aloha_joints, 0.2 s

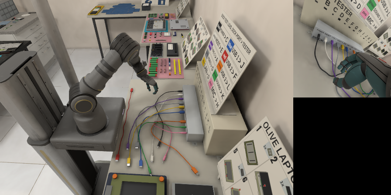R joints -23 46 50 111 104 -76 -29, 316 307 92, 3 4 -100, 82 -58 0, 23, tips 12 21 104, 20 57 105, 5 57 105. Torso joints 585. Base. Camera 385 -504 776, -10 74 -67, 100 8 -5
[-0.405, 0.802, 0.875, 1.935, 1.807, -1.323, -0.512, 0.29, 0.012, 0.021, 0.104, 0.020, 0.057, 0.105, 0.005, 0.057, 0.105, 0.585, 0.000, 0.000, 0.000]

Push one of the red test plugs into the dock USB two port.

[-0.415, 0.801, 0.880, 1.941, 1.802, -1.323, -0.513, 0.29, 0.013, 0.021, 0.104, 0.020, 0.057, 0.105, 0.005, 0.057, 0.105, 0.586, 0.000, 0.000, 0.000]
